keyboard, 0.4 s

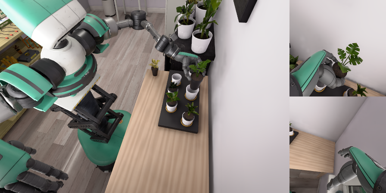R -260 359 88, 8 99 12, 85 0 -53, 96, tips 15 -12 123, 21 106 124, 4 106 125, -13 107 122, -28 104 102. L 206 503 498, 23 52 -82, -96 0 -27, 35, tips 15 -12 124, 15 -80 125, 7 -45 63, -10 -43 56, -22 -42 51. Camera 723, -5 79 61, 100 7 0

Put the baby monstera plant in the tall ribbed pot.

L> d11 f39 w33 x15
